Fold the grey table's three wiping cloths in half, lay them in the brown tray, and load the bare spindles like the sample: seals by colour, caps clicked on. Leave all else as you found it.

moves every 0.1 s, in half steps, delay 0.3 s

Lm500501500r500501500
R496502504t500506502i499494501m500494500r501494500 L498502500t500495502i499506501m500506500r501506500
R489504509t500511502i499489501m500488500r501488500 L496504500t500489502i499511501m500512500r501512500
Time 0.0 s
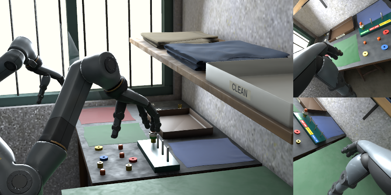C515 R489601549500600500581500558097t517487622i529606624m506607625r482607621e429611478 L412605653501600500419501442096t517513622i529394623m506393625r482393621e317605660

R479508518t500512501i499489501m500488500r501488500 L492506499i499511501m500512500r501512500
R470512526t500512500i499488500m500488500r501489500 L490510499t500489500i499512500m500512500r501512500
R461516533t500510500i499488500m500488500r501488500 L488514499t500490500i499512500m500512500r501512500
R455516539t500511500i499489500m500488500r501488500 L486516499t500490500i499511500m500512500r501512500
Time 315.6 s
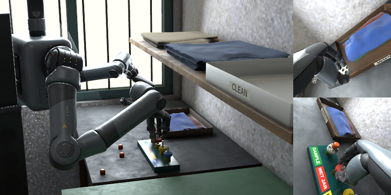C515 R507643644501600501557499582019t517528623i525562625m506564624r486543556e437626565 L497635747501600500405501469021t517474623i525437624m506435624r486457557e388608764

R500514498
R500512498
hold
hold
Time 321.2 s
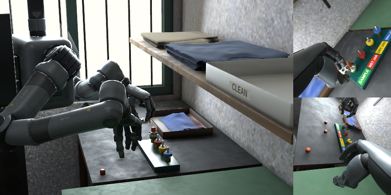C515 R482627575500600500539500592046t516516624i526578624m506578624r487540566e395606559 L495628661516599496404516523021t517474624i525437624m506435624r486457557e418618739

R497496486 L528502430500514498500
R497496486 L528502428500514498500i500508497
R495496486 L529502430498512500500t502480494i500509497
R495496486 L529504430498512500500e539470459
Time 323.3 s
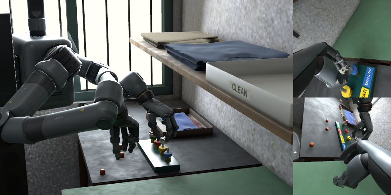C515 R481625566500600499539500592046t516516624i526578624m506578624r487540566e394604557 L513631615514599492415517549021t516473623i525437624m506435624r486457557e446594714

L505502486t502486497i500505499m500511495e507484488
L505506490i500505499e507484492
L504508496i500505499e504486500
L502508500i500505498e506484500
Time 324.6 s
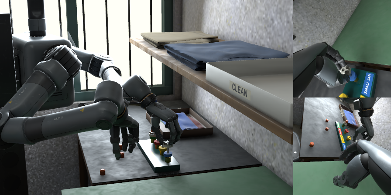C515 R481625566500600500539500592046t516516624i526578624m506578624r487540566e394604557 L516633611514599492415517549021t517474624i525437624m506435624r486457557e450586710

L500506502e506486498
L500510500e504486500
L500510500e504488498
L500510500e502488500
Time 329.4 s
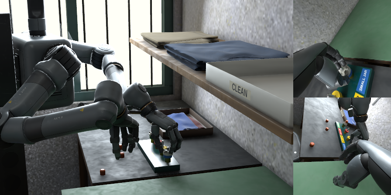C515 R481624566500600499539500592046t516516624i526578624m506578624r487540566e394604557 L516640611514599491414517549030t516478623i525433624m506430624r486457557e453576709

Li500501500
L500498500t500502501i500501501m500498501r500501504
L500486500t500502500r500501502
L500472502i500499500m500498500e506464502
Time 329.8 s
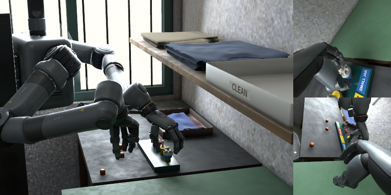C515 R481624566500600499539500592046t516516624i526578624m506578624r487540566e394604557 L516640611514599492414517549053t517487623i527418624m506419624r487459565e453576709

L498456506500502500500e507442509
L493452515502500500500e505448516
L485464539502494502500e499466538
L475480562500490502500
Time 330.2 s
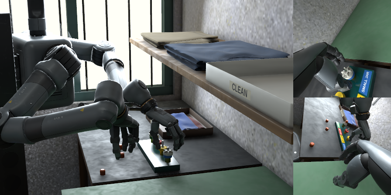C515 R481624566500600499539500592046t516516624i526578624m506578624r487540566e394604557 L516636611514599492415517549055t517489623i527417625m506418625r487460567e453573709

L470492578500488504500
L467498584502486504500
L468500582502486504500
L466500582502488504500
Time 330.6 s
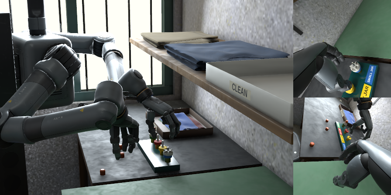C515 R481625566500600500539500592046t516516624i526578624m506578624r487540566e394603557 L511629623514599493412515544056t517489623i527417624m506417624r487460567e452565721

L465500584502488504500
L467500584502486504500
L467500584502486504500
L465500584502488504500
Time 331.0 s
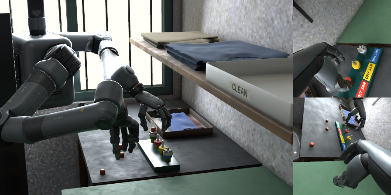C515 R481625566500600500539500592046t516516624i526578624m506578624r487540566e394603557 L504629641512599494407513535056t517489623i527417624m506417624r487460567e447565737

L466500582504488504500e457484559
L468500582504486504500e456482555
L470498582502486502500e449486558
L473500584502486504500e444490554
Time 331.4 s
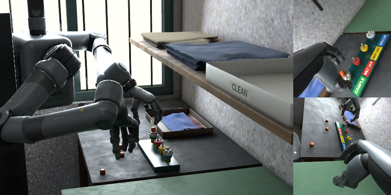C515 R481625566500600500539500592046t516516624i526578624m506578624r487540566e394603557 L497629657511599496404511527056t517489623i527417624m506417624r487460567e440565748

L485502585502486504500e444490550
L497506586502486504500e447490542
L507506587500484504500e449486534
L513506587500484504500
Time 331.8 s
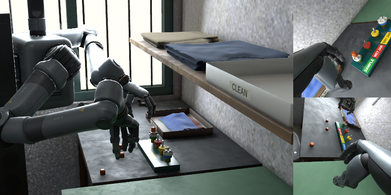C515 R481625566500600500539500592046t516516624i526578624m506578624r487540566e394604557 L491628677509600498402509516056t517489623i527417624m506417624r487460567e426561763

L513508587500484504500
L513508587500484504500
L515506587502484504500
L513506587502484504500e465488513
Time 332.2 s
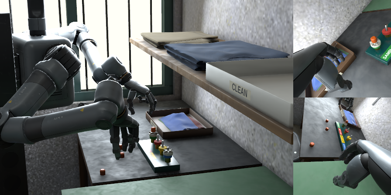C515 R481625566500600500539500592046t516516624i526578624m506578624r487540566e394604557 L493630694506600499400506506056t517489623i527417624m506417624r487460567e417559768

L513506587500482502500e465486513
L513506587500482502500
L513506587500484504500
L513508587500484504500
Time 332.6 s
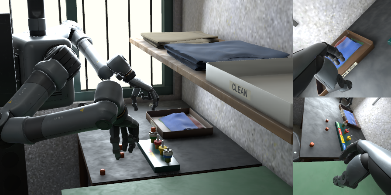C515 R481625566500600500539500592046t516516624i526578624m506578624r487540566e394604557 L496631715503600500400503492056t517489623i527417624m506417624r487460567e406557773

L515506587502484504500
L519506586502484502500
L530508579500488502500e500494500
L542510574500490500500e516498495
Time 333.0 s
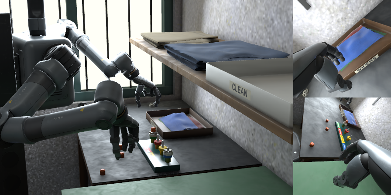C515 R481625566500600500539500592046t516516624i526578624m506578624r487540566e394604557 L499633734500600500402500480056t517489623i527417624m506417624r487460567e401556775

L555510566502494500500e531502490
L559512563502496500500
L561510563500496500500
L563510563500494498500
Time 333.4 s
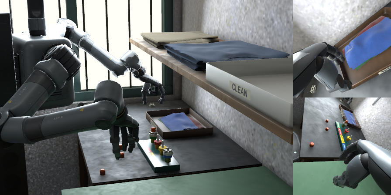C515 R481624566500600499539500592046t516516624i526578624m506578624r487540566e394604557 L506634748500600500404500473056t517489623i527417624m506417624r487460567e402555775

L561512563502494498500
L561512563e550514476
L561512561500496500500e554514470
L560514557500494498500
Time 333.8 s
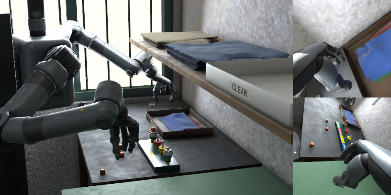C515 R481624566500600499539500592046t516516624i526578624m506578624r487540566e394604557 L520637762499600500405499470056t517489623i527417624m506417624r487460567e411558772

L551526546
L542532533
L529532520
L519524510
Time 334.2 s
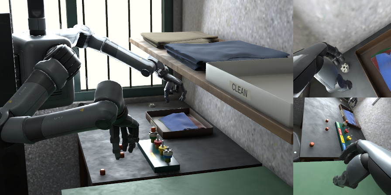C515 R481625566500600499539500592046t516516624i526578624m506578624r487540566e394603557 L533640775500600499406499466056t517489623i527417624m506417624r487460567e422562765

L508514505
hold
hold
L500502500
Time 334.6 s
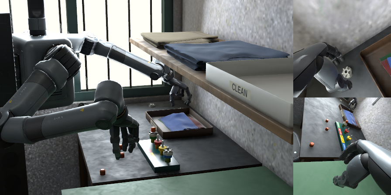C515 R481625566500600499539500592046t516516624i526578624m506578624r487540566e394604557 L538646779500600499406500466056t517489623i527417624m506417624r487460567e430569759

L502508500
L500514500
L500516500
L500516502
L500516502
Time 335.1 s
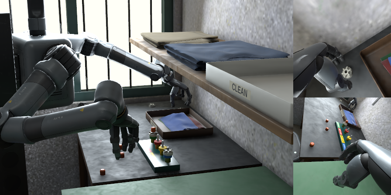C515 R481625566500600499539500592046t516516624i526578624m506578624r487540566e394604557 L539647779500600500406500466056t517489623i527417624m506417624r487460567e430570758

L500516502502498500500
hold
L500502500500500500500
L500500500
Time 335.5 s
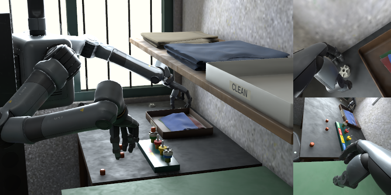C515 R481625566500600499539500592046t516516624i526578624m506578624r487540566e394604557 L538651779500600500406500466056t517489623i527417624m506417624r487460567e431573757

hold
hold
L500502500
L500504500
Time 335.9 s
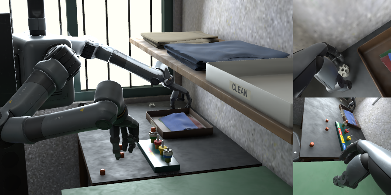C515 R481625566500600499539500592046t516516624i526578624m506578624r487540566e394604557 L539652779500600500406500466056t517489623i527417624m506417624r487460567e431574757

L500506500
L500506500
L498506500
L498506500
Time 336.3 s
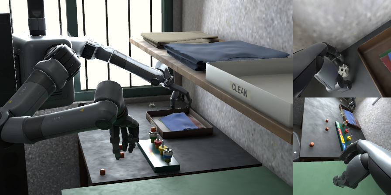C515 R481625566500600499539500592046t516516624i526578624m506578624r487540566e394604557 L539652779500600500406500466056t517489623i527417624m506417624r487460567e432574757

L498508500
L500510500i500500501m500500501
L500500500
hold
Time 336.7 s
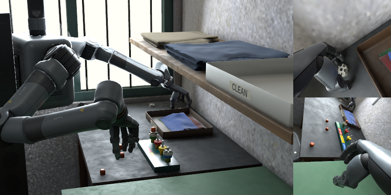C515 R481625566500600500539500592046t516516624i526578624m506578624r487540566e394603557 L539653779500600501406501466056t517489623i527417624m506417624r487460567e432575756

hold
hold
Lm500499500
hold
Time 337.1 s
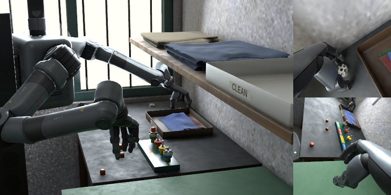C515 R481625566500600500539500592046t516516624i526578624m506578624r487540566e394604557 L539653779500600500406500466056t517490623i527417625m506417625r487460567e432575756

Lt500496500i500502499m500503500
Lt500494500i500504499m500505500
hold
Lt500496500i500505500m500505500
Lt500496500i500505500m500505499
Li500505500m500505499
Lt500497500i500504500m500505500
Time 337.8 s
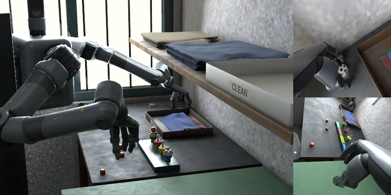C515 R481625566500600500539500592046t516516624i526578624m506578624r487540566e394604557 L539653779500600501406500466047t517484623i526421624m506420625r487460567e432575756

Lt500497500i500504500m500504500
Lt500496500i500504500m500504500
Li500504500m500505500
Lt500496500i500504500
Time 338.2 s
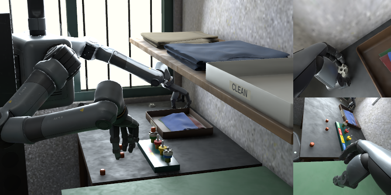C515 R481625566500600499539500592046t516516624i526578624m506578624r487540566e394604557 L539653779500600500406500466039t517481623i526425624m506426624r487460567e432575756

Lt500496500i500504500m500504500
Lt500496500i500504500m500505500
Lt500499500i500505500m500502500
Lt500501500i500505500m500499500
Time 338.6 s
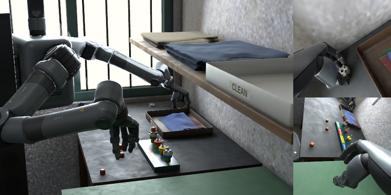C515 R481625566500600499539500592046t516516624i526578624m506578624r487540566e394603557 L539653779500600500406500466032t517477623i526428625m506431624r487460567e432575756

Li500505500
Li499506500
Li499506500
Lt500499500i500502500
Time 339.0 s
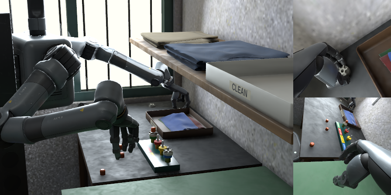C515 R481625566500600500539500592046t516516624i526578624m506578624r487540566e394603557 L539653779500600500406500466029t517477624i525432625m506431625r487460567e432575756

Lt501493499i500503499m500503499
Lt501488498i500506498m500505499r500500497
Lt501485497i499508497m500506498
Lt501487497r500500497
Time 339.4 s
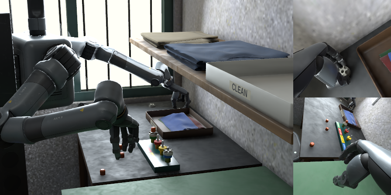C515 R481625566500600500539500592046t516516624i526578624m506578624r487540566e394603557 L539653779500600500406500466029t517478624i525434626m506431625r487460567e432574756

Lt501487497i499509498m500506498r500500497
Lr500500497
Lr500500497
Lr500500497
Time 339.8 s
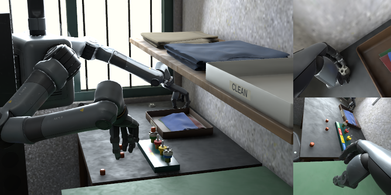C515 R481625566500600500539500592046t516516624i526578624m506578624r487540566e394604557 L539653779500600500406500466025t517475623i525434625m506433624r487460563e432575756

hold
Lr500499497
hold
hold
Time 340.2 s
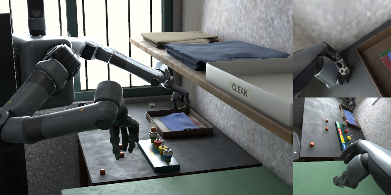C515 R481625566500600500539500592046t516516624i526578624m506578624r487540566e394603557 L539653779500600500406500466025t517475623i525434625m506433624r487460560e432574756

L498498502r500499499
L498492502
L500484500
L500478498
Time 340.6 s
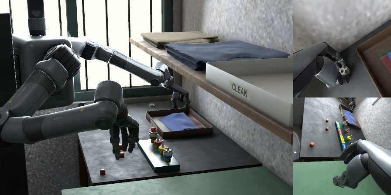C515 R481625566500600500539500592046t516516624i526578624m506578624r487540566e394604557 L539653779500600500406500466025t517475623i525434625m506433624r487459557e432574756

L494474496498500500500
L488472493
L485472493
L483476491
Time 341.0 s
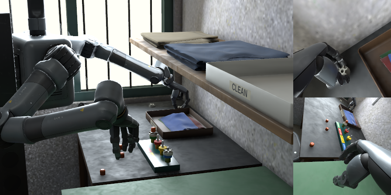C515 R481625566500600500539500592046t516516624i526578624m506578624r487540566e394604557 L538649779500600500406500466025t517475623i525435625m506433624r487458557e430572759

L485478491
L487482491
L490486493
L492490495
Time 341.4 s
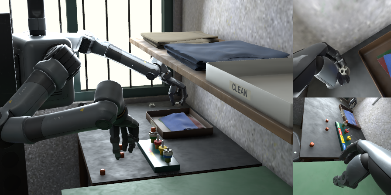C515 R481625566500600499539500592046t516516624i526578624m506578624r487540566e394603557 L534643777500600500406500466025t517475623i525435625m506433624r487458557e425567763

hold
hold
hold
L492498493
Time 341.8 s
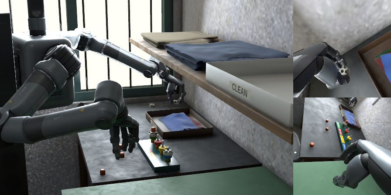C515 R481624566500600499539500592046t516516624i526578624m506578624r487540566e394603557 L533641776500600500406500466025t517475623i525435625m506433624r487458557e423565764

L483496483500502500500
L470492470e475478518
L461490459500504500500
L454488448500504500500
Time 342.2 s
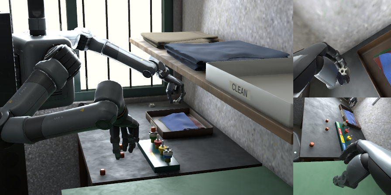C515 R481625566500600499539500592046t516516624i526578624m506578624r487540566e394603557 L532641775500600500406500466025t517475623i525435625m506433624r487458557e423565765

L448488442500504502500
L447488440500506502500
L446488442
L446488442500504500500t501487497i499509498m500505499r500499500e465482513
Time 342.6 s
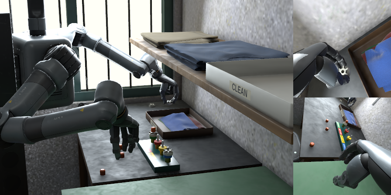C515 R481625566500600500539500592046t516516624i526578624m506578624r487540566e394604557 L522638764500600500405500469024t517475623i525435625m506434624r487458557e413560770

L447486440500506500500
L448486440500506502500
L453488436498506502500
L463490431498508502500
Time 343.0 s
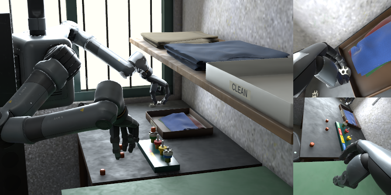C515 R481625566500600500539500592046t516516624i526578624m506578624r487540566e394604557 L510636751500600501404501472021t516473623i525436625m506435624r486457557e405557774

L476492426500512502500
L484492423500516500500
L486492421500516500500e519498493
L484492421500516500500e523496492
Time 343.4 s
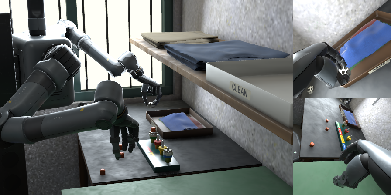C515 R481624566500600499539500592046t516516624i526578624m506578624r487540566e394604557 L502633736500600500402500478021t516473623i525436625m506435624r486457557e403557775

L484492421500516500500e525500490
L486492421498516502500e527502490
L486494421498516502500e529500490
L486492421500516500500e533498487
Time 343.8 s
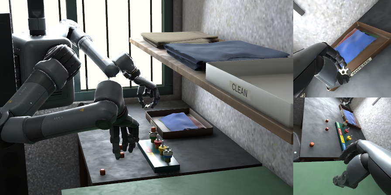C515 R481624566500600499539500592046t516516624i526578624m506578624r487540566e394603557 L499632721500600501401500489021t516473623i525436625m506435624r486457557e406556773

L486494423500514500500
L486492421500514500500
L486490421500516500500
L486492421500516500500
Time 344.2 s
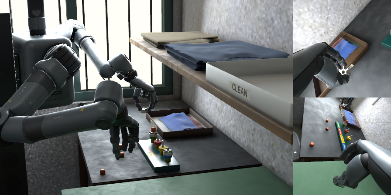C515 R481625566500600499539500592046t516516624i526578624m506578624r487540566e394603557 L495630702500600500400500502021t516473623i525436625m506435624r486457557e414557770

L486492421500516500500e542502473
L492494421498514500500e545498469
L500496422498514500500
L512498423500514500500
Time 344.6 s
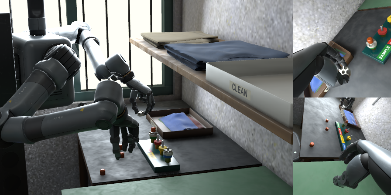C515 R481625566500600499539500592046t516516624i526578624m506578624r487540566e394603557 L492628684500600501401500514021t516473623i525436625m506435624r486457557e423558765

L520500423500514500500t503488497
L524500424500514500500e550502446
L526500422498514500500e546504445
L526500424498514498500e543502439
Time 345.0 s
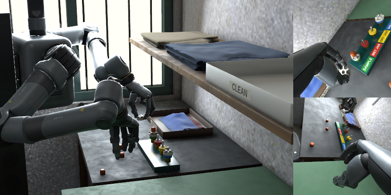C515 R481624566500600499539500592046t516516624i526578624m506578624r487540566e394603557 L494628670500600501403500522021t516473623i525436625m506435624r486457557e431558758

L526504424500512498500e541506441
L528506426500510500500e537512437
L530508428498508500500e533512438
L529508436498506498500
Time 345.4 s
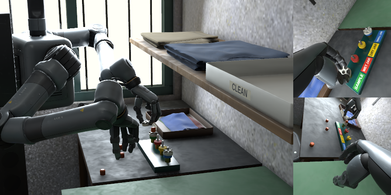C515 R481625566500600499539500592046t516516624i526578624m506578624r487540566e394604557 L499628653500600501405500532021t517473623i525436625m506436624r486457557e442559746

L526506444500506498500
L519508457
L512504471
L505502486t500487497
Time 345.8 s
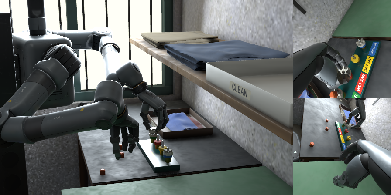C515 R481625566500600499539500592046t516516624i526578624m506578624r487540566e394603557 L506630636500600501408499538021t517473623i525436625m506436624r486457557e450562729

L502500496
hold
hold
L502500498500502500500
